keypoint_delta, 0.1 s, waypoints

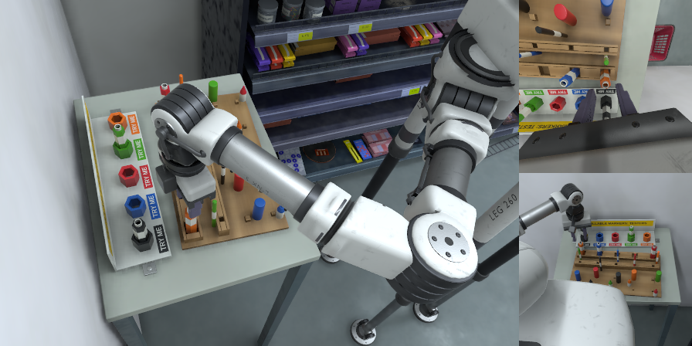R -56 651 378, 0 100 -1, 52 -1 -85, 36. Base. Camera 776, 9 82 56, 99 -11 0

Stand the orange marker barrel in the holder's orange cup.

R502511500500500501501500501 B500500500
